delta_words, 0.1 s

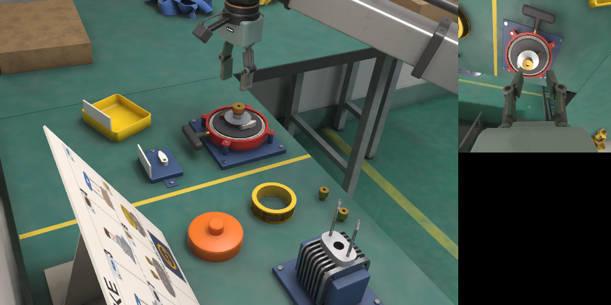R 45 501 881, 0 100 0, -69 0 72, 44. Base. Camera 643, 4 62 79, 100 -6 0

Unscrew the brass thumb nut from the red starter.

R right 5 down 12 near 7 tipaway 0 B500500500
